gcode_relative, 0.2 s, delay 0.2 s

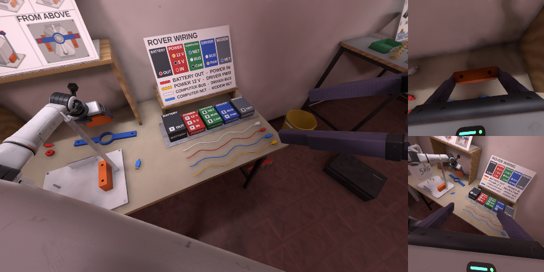R 396 -98 415, 37 72 -59, 91 -42 4, 128. L 524 685 57, 44 35 -83, 63 -77 0, 110. Base. Head 16 52. Camera 143 21 613, 60 17 -78, 28 -96 0

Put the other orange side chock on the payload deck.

T2 G91 G1 X-44.2 Y0.5 Z14.3 A0.1 B0.1 C4.4 S99.6
